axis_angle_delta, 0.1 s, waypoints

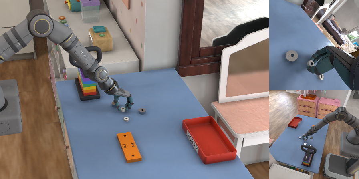R 596 53 23, 0 0 -100, 100 -1 0, 16, tips 13 24 104, 20 53 105, 6 53 105. Base. Camera 202 -1485 1081, 24 82 -52, 96 -27 2

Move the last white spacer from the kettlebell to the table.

position: 0.0 -0.1 -1.0; rotation: -0.16 -0.98 -0.15 0.3; gripper: 1.9; thumb: 0.0 -0.1 0.0; index: 0.0 0.2 0.0; middle: 0.0 0.2 0.0
base: 0.0 0.0 0.0
